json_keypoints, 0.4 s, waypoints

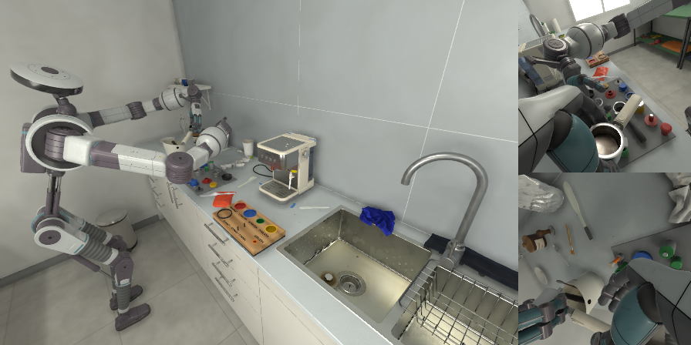R 726 -35 232, -52 85 11, 20 24 -95, 44, tips 21 26 153, 34 90 155, 9 90 154. L 764 90 260, -27 11 -96, 10 99 9, 52, tips 21 -22 153, 34 -96 154, 9 -94 154. Base. Camera 117 -1470 696, 54 71 -45, 77 -63 -5
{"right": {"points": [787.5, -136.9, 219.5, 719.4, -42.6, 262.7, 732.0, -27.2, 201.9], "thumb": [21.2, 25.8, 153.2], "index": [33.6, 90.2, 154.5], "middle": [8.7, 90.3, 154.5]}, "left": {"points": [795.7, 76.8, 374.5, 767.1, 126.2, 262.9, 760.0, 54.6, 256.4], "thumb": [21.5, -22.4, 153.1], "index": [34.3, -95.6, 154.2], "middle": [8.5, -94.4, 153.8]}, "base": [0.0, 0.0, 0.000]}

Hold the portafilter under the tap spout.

{"right": {"points": [788.0, -137.2, 221.2, 719.8, -42.8, 264.6, 732.7, -27.4, 203.5], "thumb": [20.5, 25.2, 152.9], "index": [33.4, 89.6, 154.4]}, "left": {"points": [783.4, 50.3, 391.8, 756.3, 95.5, 280.3, 747.7, 38.7, 274.3], "thumb": [25.7, -68.6, 137.7], "index": [31.7, -73.5, 149.9], "middle": [7.5, -71.1, 146.7]}}
